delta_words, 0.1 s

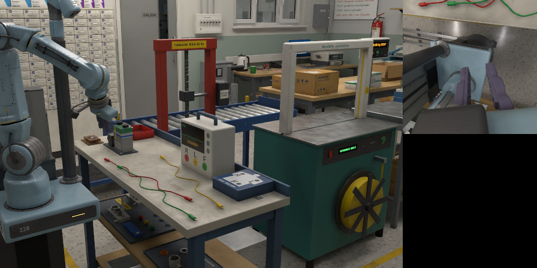R -353 357 1440, -1 93 36, 77 23 -59, 23. Base. Camera 587, 0 26 97, 100 0 0

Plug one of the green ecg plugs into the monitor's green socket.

R right 10 down 36 away 38 tipaway 3 ccw 17 tipright 4 B500500500
